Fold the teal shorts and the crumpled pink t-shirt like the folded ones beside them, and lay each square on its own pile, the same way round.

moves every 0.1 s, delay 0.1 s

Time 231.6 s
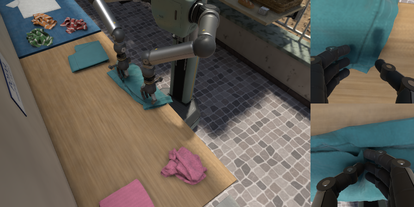C551 R445752519500600500441500581000t500495642i523512647m500510645r477511647e410642573 L489751466500600500556500417042t500531645i523471647m500471647r477471646e553645454

L500513502
L500511502
L500508501
L501504501
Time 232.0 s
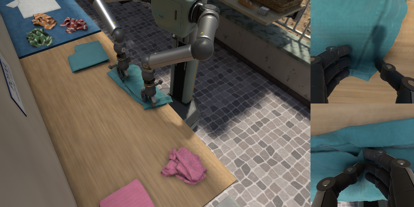C551 R445752519500600500441500581000t500495642i523512647m500510645r477511647e410642573 L488757466500600500556500417042t500531645i523471647m500471647r477471646e551649454

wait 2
Lt500498500i500502500m500502500r500501501
Lt500494500i500505500m500505500r500504501
Lt500491500i500509500m500508500r500508500
Lt500489500i500511500m500510500r500511500
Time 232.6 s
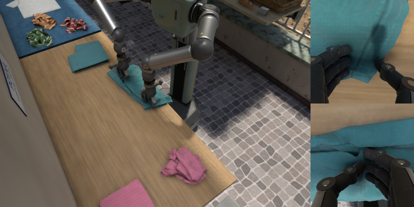C551 R445752519500600500441500581000t500495642i523512647m500510645r477511647e410642573 L488757466500600500556500417039t500530645i523473647m500473647r477472647e551650454

Lt500488500i500512500m500512500r500512500
Lt500497500i500501500m500501500r500502500
Lt500486495i500507498m500507498r500507498
Lt500475488i500514495m500513495r500514495
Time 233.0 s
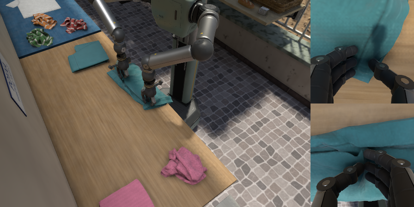C551 R445752519500600500441500581000t500495642i523512647m500510645r477511647e410642573 L488757466500600500556500417018t500519645i523484647m500483647r477482647e551650454

Lt500468482i500519493m500518493r500519493
Lt500476486m500514494
Lt500487493i500508497m500512496r500508497
Lt500515508i500488505m500499502r500490505
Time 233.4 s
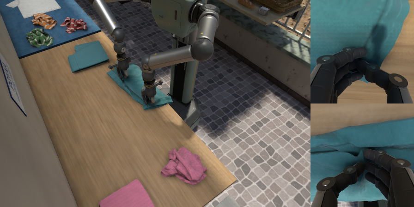C551 R445752519500600500441500581000t500495642i523512647m500510645r477511647e410642573 L488757466500600500556500417000t500498637i523501640m500488644r477499641e551650454

Li500487506m500500502
Lt500514507r500490505
Li500495502
Lt500499501i500499501m500504500r500499501
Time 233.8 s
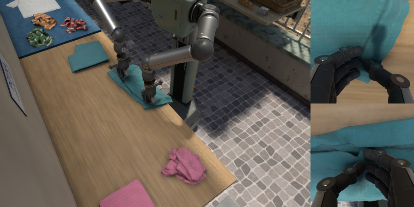C551 R445752519500600500441500581000t500495642i523512647m500510645r477511647e410642573 L488757466500600500556500417004t500510643i523490645m500488646r477490646e551650454

Lt500484493m500515493
hold
hold
Lm500511493
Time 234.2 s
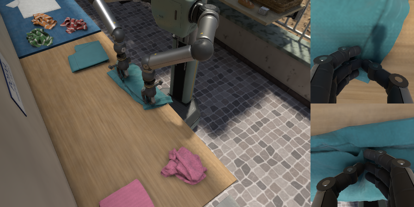C551 R445752519500600500441500581000t500495642i523512647m500510645r477511647e410642573 L488757466500600500556500417000t500505642i523489646m500493644r477489646e551650454

hold
Lm500512493
hold
Lm500513492
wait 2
L500496501
L500493500
L500491500
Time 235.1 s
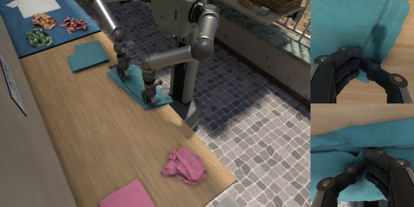C551 R445752519500600500441500581000t500495642i523512647m500510645r477511647e410642573 L488757466500600500556500417000t500504642i523489646m500492643r477489646e551649454

L500490500
L500491500
L499492500
hold
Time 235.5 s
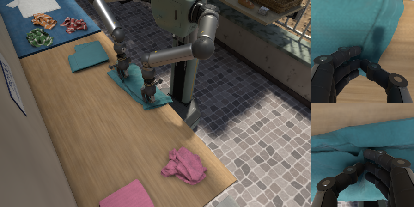C551 R445752519500600500441500581000t500495642i523512647m500510645r477511647e410642573 L488753466500600500556500417000t500504642i523489646m500492643r477489647e552648454

hold
hold
R500496501 L500499502t500512503i500496500m500493503r500497500
R499492500 L498498502500499500500t500516503i500493500m500489504r500493500
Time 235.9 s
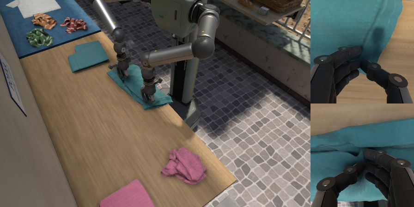C551 R445752519500600500441500581000t500495642i523512647m500510645r477511647e410642573 L488752466500600500556500417000t500505642i523489646m500492643r477488647e552647454

R497490500 L497497503t500519503i500490500m500486503r500490500
R497490500 L496497503500498500500t500517502i500489500m500486502r500489500
R496490499 L495497504t500514500i500488500m500487500r500488500
R496492499t500507496m500487493 L495497504500498500500t500513500i500488500m500489500r500488500
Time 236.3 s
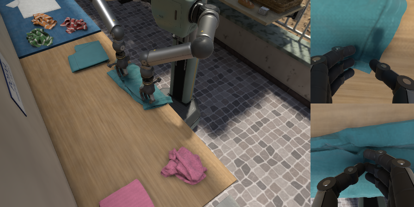C551 R444748518500600500441500581000t500497641i523512647m500509645r477511647e410640574 L486751467500600500558500419028t500523645i523478646m500477647r477478647e551647454

R496495499 L495496504500498500500t500512500i500488500m500489500r500488500
R495497498 L494496504500498500500t500509500m500492500
R495500498 L494496503500498500500i500495500
R495503498 L494497504500498500500
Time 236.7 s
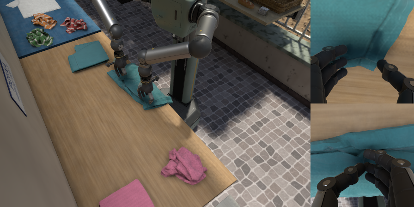C551 R441746517500600500441500581000t500497641i523512647m500509644r477511647e410638574 L483750468500600500560500420052t500536645i523466646m500466647r477466647e549647455

R495505498 L494497504500498500500
R495507498 L495497504500498500500
R496508499 L495497503500498500500
R496509498 L496497503500498500500
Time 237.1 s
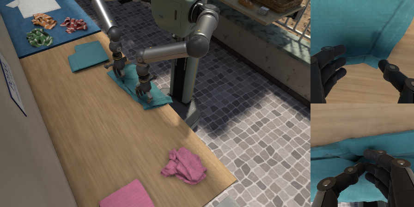C551 R439749516500600500441500581000t500497641i523512647m500509644r477511647e410640574 L481749469500600500563500422055t500537645i523465646m500464647r477465646e546647455

R497508498 L497497503
R498507499 L497498502499499500500
R499504500
L500499501
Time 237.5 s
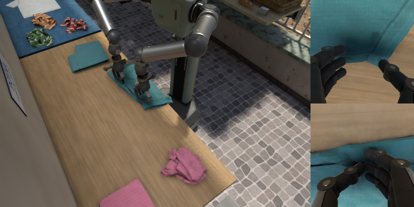C551 R438752515500600500441500581000t500497641i523512647m500509644r477511647e410643573 L479749470500600500564500423055t500537645i523465646m500464647r477465646e544646456

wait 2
L501499501
Rt500489504i500501500m500504502r500502500
R503497500500501500500t500485504i500505500m500508502r500505500 L502497501
R505495499500502500500t500482503i500508500m500512502r500508500 L504496500500502500500
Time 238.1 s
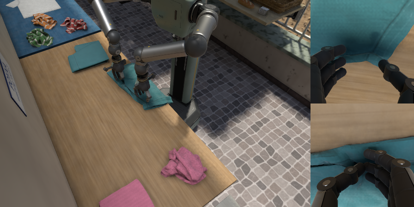C551 R438752515500600500441500581000t500495641i523512647m500509645r477511647e410643573 L479749470500600500564500423055t500537645i523465646m500464647r477465646e544646456

R506493499500502500500t500484502i500510500m500513501r500510500 L506495500500503500500
R507492499500503500500t500486501i500511500m500512501r500511500 L507495500500503500500
R509492498500503500500t500487500i500512500m500511500r500512500 L507494500500503500500
R509494497500503500500t500488500i500512500m500511500r500512500 L508494500500504500500
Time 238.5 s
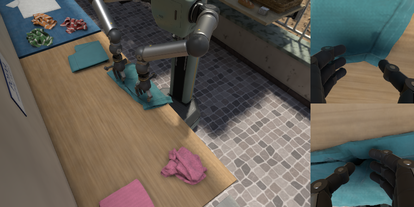C551 R440749514500600500445500583031t500475645i523523647m500524647r477523647e411641572 L482747470500600500561500421055t500537645i523465646m500464647r477465646e547645455

R509496497500504500500t500488500i500512500m500511500r500512500 L508493500500504500500
R510497497500505500500t500489500i500510500m500510500r500511500 L508493500500504500500
R510499498500504500500r500507500 L508493500500504500500
R509500498500504500500 L508493500500504500500
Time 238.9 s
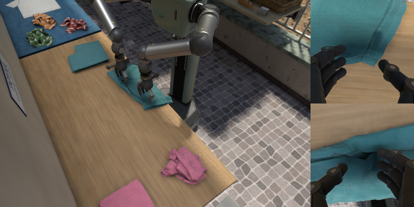C551 R444748513500600500449500586054t500464645i523535647m500535647r477535647e412641570 L484744469500600500557500418055t500537645i523465646m500464647r477465646e550643455

R508501498500504500500 L507493500500504500500e505492500
R508501498500504500500 L506494500500504500500e504494500
R507501498499503500500 L506495500500503500500e505498499
R505501499499502500500 L505496500500502500500e504499499
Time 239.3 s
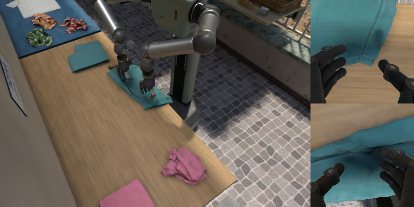C551 R448749511500600500454500589061t500460645i523538647m500538647r477539647e413642568 L487742469500600500552500414055t500537645i523465646m500464647r477465646e553641455

R503501500500501500500
hold
hold
hold
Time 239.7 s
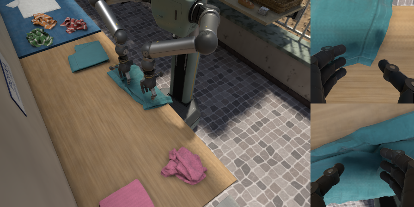C551 R449749511500600500456500590061t500459645i523538647m500539647r477539647e414643567 L488741468500600500550500413055t500537645i523465646m500464647r477465646e554640454

hold
hold
hold
R500499502
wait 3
R501502501
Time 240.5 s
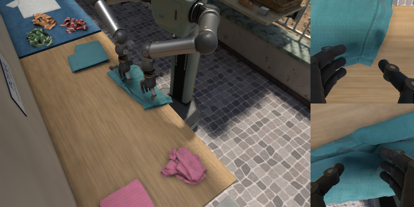C551 R449749511500600500456500590061t500459645i523538647m500539647r477539647e414643567 L488741469500600500550500413055t500537645i523465646m500464647r477465646e554640454

R501505501
R500508501
R500510501
R500511501
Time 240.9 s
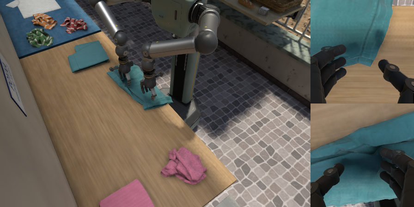C551 R449752511500600500456500590061t500459645i523538647m500539647r477539647e414644566 L488741469500600500550500413055t500537645i523465646m500464647r477465646e554640454

R500512501
R501512501
R501510501
R500509501
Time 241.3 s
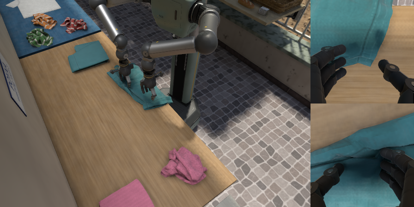C551 R449757511500600500456500590062t500459645i523538647m500539647r477539647e414648565 L488741469500600500550500413055t500537645i523465646m500464647r477465646e554640454

R500507501
R501505501
Ri500501500
hold
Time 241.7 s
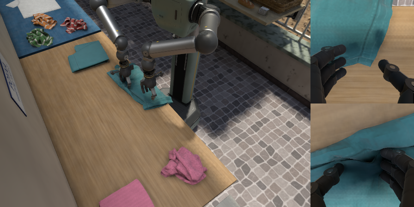C551 R449759511500600500456500590062t500459645i523539647m500539646r477539647e415649564 L489741469500600500550500413055t500537645i523465646m500464647r477465646e554640454

hold
Rt500504500i500496500m500497501r500496500
Rt500507500i500493500m500493500r500493500
Rt500510500i500490500m500490500r500490500
Rt500512500i500488500m500488500r500488500
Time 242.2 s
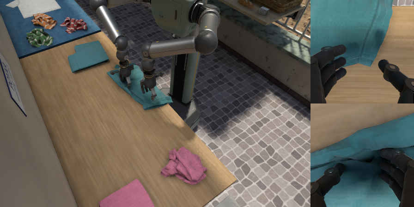C551 R449759511500600501456499590058t500462645i523536647m500537646r477537647e415649564 L489741469500600500550500413055t500537645i523465646m500464647r477465646e554640454

R500504501t500512500i500488500m500488501r500488500
Rt500512500i500488500m500489501r500488500
Rt500513500i500488500m500489501r500488500
Rt500513500i500487500m500488500r500487500
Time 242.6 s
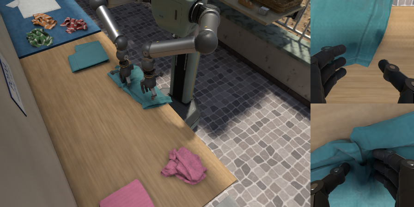C551 R449759511500600500456500590037t500472645i523524647m500526646r477526647e414649565 L489741469500600500550500413055t500537645i523465646m500464647r477465646e554640454

Rt500513500i500494500m500488500r500488500
Rt500500499i500494499m500495500r500494499
Rm500495500r500494499
Rt500508497m500497499
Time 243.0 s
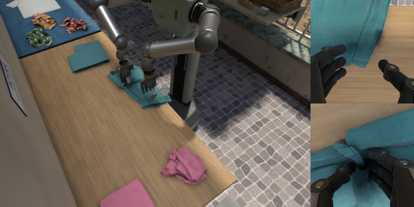C551 R449759511500600500456500590020t500479646i523515647m500517647r477517647e414649565 L489741469500600500550500413055t500537645i523465646m500464647r477465646e554640454

Rt500522492i500491497m500491497r500490496
Rt500532485i500486494m500486495r500484494
Rt500531483i500485493m500485494r500483493
Rt500525486i500489495
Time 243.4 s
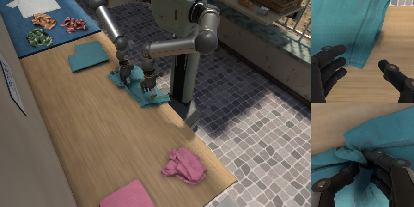C551 R449759511500600500456500590006t500489642i523508644m500513645r477511645e414649565 L488741469500600500550500413055t500537645i523465646m500464647r477465646e554640454

Rt500523487
Ri500491497r500487495
Rt500522488i500492497m500487496
Rr500488495
Rt500521489
Rm500488496
Rt500520490i500493497r500488496
Rr500489496
Rt500519490
Rm500489497
Rt500518491i500494498
Rt500517492r500490497
Rm500490497
hold
Rt500516492i500495498
Rt500515493m500491497r500491496
Rt500514494r500492497
Rt500513494i500496498m500492498
hold
Ri500496499
Rt500512495
Ri500496499
Rt500507500i500504502m500489498r500500501
Rt500515494m500483492
hold
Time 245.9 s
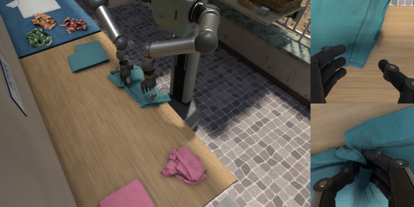C551 R449759511500600500456500590006t500489644i523509646m500513646r477512646e414649565 L489741469500600500550500413055t500537645i523465646m500464647r477465646e554640454

Rm500483492
hold
Rm500483492
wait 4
R498502502 L500499503
R496499501 L500498505
R495496500 L500498506500501500500
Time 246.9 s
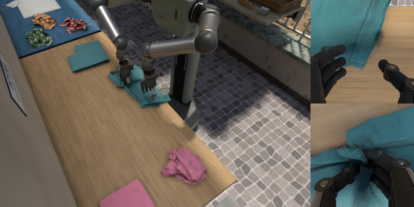C551 R449759510501600500456500590005t500490644i523511647m500513645r477513647e414649565 L489741469500600500550500413055t500537645i523465646m500464647r477465646e554640454

R494493499m500483492 L500498507
R493491498 L500497508
R492491497e501492500 L500497509
R491492497 L500497509500501500500
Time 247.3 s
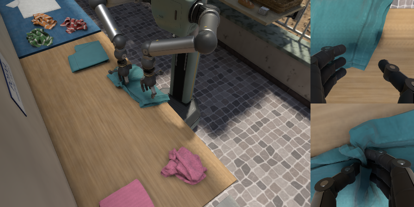C551 R446756509501600500456500590005t500490643i523512647m500513645r477514648e414648566 L488740472500600500549500413055t500537645i523465646m500464647r477465646e554640454

R491493496 L500497510
R490495497 L499497510500501500500
R489497496 L499498510500501500500
R488498495 L500498511
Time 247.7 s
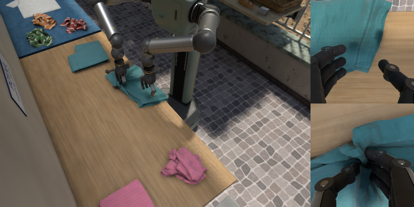C551 R442754507500600500456500590005t500490643i523512647m500513645r477514648e414645566 L488739475500600500548500412055t500537645i523465646m500464647r477465646e552640455

R488497495 L500497511500501500500
R487497495 L500497511
R487498495 L500497511500501500500
R487498495 L500497511
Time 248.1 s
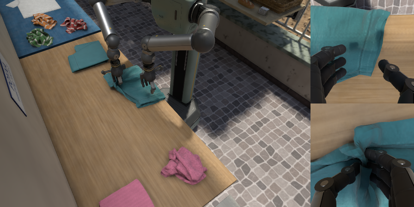C551 R436753504500600500456500590005t500490643i523512647m500513645r477514648e414645566 L488738480500600500547500412055t500537645i523465646m500464647r477465646e551639455

R487498495 L500497511500501500500
R487498495 L500497510500501500500e494494503
R488498495 L500497510500501500500e493490504
R488498495 L500497509500501500500e492491505
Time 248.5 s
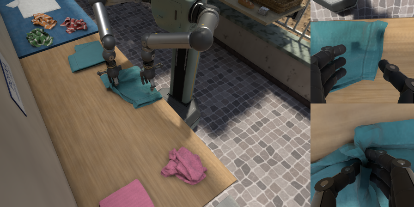C551 R430752502501600500456500590005t500490643i523512647m500513645r477514648e414645566 L487737484500600500545500411055t500537645i523465646m500464647r477465646e549638456

R488499495 L500497508e494493504
R489499496 L500498508e495496503
R491499497 L500498507500501500500
R492499497 L500498506
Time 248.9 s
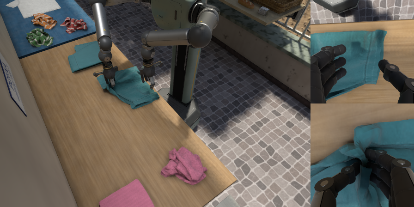C551 R425752500501600500456500590005t500490643i523512647m500513645r477514648e414645565 L487736487500600500545500411055t500537645i523465646m500464647r477465646e547634458

R493499497 L500498505
R496499499
L501499502
hold
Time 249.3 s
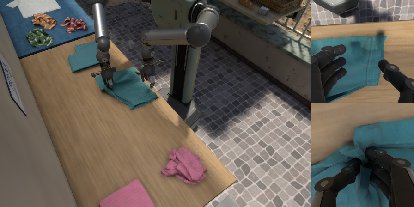C551 R423752498500600500456500590005t500490643i523512647m500513645r477514648e415645565 L487736489500600500544500410055t500537645i523465646m500464647r477465646e546634458

hold
L498504503
L496510505
L495515505
L494517505
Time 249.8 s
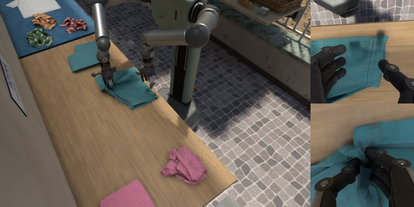C551 R423752498500600500456500590005t500490643i523512647m500513645r477514648e415645565 L486739490500600500544500410055t500537645i523465646m500464647r477465646e543636458

L494519505
L495520504
L496522503
L496522502
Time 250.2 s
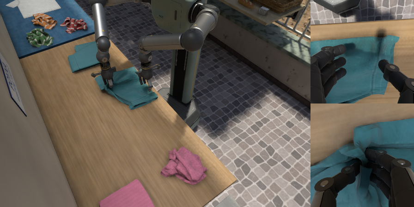C551 R423752498500600500456500590005t500490643i523512647m500513645r477514648e415645565 L483747491500600500544500410055t500537645i523465646m500464647r477465646e539641459

L497520501
L498518499e493510502
L499515499
L499511498
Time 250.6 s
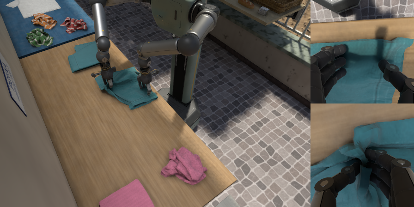C551 R423752498500600500456500590005t500490643i523512647m500513645r477514648e415645565 L482756491500600500544500410055t500537645i523465646m500464647r477465646e536647459

L501506496500501500500
L501502494500502500500
L502503491500503500500
L503502489500503500500
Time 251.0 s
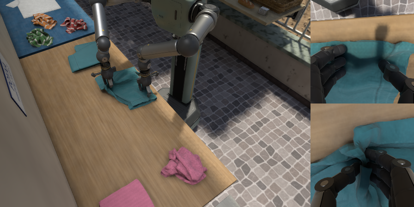C551 R423752499500600500456500590005t500490643i523512647m500513645r477514648e415645565 L481759489500600500543500410055t500537645i523464646m500464646r477464646e536648459

L503502487500503500500t500502501
L503502485500504500500
L503502484499504500500
L502502484499504500500t500503501m500501500
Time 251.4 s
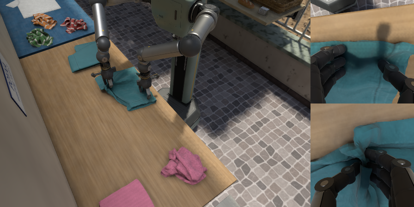C551 R423752499501600500456500590005t500490643i523512647m500513645r477514648e415645565 L482758484500600500538500407055t500536645i523463646m500463646r477464646e539648458

L502502484500504500500
L501502484500504500500
L501502484500504500500t500504500
L500502485500504500500m500502500
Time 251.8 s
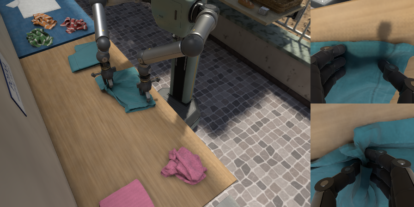C551 R423752499501600500456500590005t500490643i523512647m500513645r477514648e415645565 L482758478500600500532500405055t500536645i523463646m500463646r477464647e541647457

L500502487500504500500i500502500
L500502489500504500500t500504501
L500502490500503499500
L501502491500502499500t500504501r500502500
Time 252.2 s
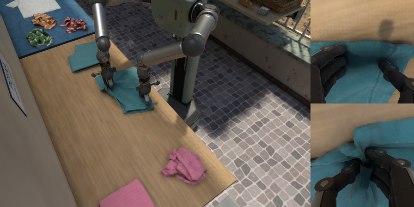C551 R423752498501600500456500590005t500490643i523512647m500513645r477514648e415645565 L481758473499600500526500403055t500537645i523464646m500464646r477463647e542647457

hold
hold
hold
L503494500
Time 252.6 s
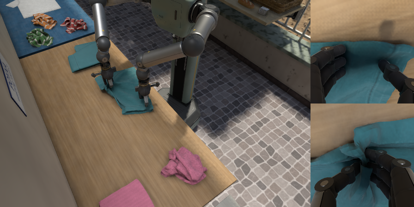C551 R423752498501600500456501590005t500490643i523512647m500513645r477514648e415645565 L480758470500600500524500403055t500537645i523464647m500464647r477464647e541646457

L502486500i500501501e501489501
L501479502t500503500r500501500
L501476505t500499500i500499500m500499500r500499500
L500478508500498500500t500498499r500499500
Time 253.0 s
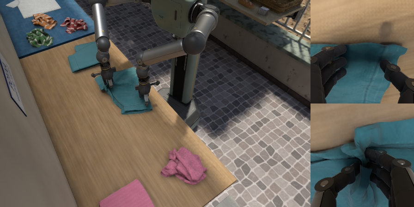C551 R423752498500600500456500590005t500490643i523512647m500513645r477514648e415645565 L481754470500600500524500403057t500540646i523465647m500465647r477465647e542643457

R501499501 L500482511500497500500
L498483518500496500500t500498500
L497484524500495500500t500499500
L496487531500495500500
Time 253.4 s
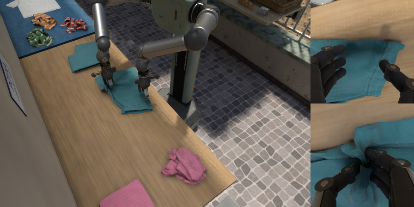C551 R423752498500600500456500590005t500490643i523512647m500513645r477514648e415645565 L480745475500600500528500404056t500538645i523464647m500464646r477464647e543638458

L496489535500496500500
L496492536500497500500
L496494535500497500500e480497510
L496497531500497499500
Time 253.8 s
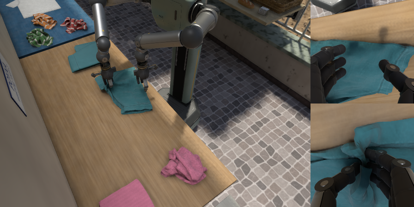C551 R423752498500600500456500590005t500490643i523512647m500513645r477514648e415645565 L478741489499600500534500406056t500538645i523464647m500464646r477464647e538637460

L497498526500498500500
L499499516
L500499505500499500500
hold
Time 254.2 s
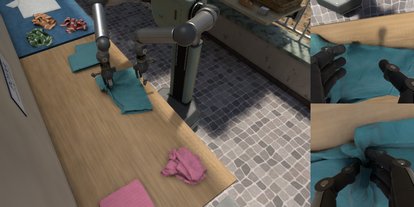C551 R423752499501600500456500590005t500490643i523512647m500513645r477514648e415645565 L476740500500600500537500407056t500538645i523464647m500464646r477464647e532636463

hold
L497500505t500501500i500498500m500498500r500498500
L493501510t500502500
L491502512
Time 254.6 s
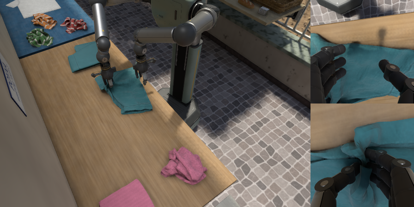C551 R423752498500600500456500590005t500490643i523512647m500513645r477514648e415645565 L476740500500600500538500407056t500538645i523464647m500464646r477464647e531636464

L489503513500501500500t500501500
L488504514
L488506515
L489508514
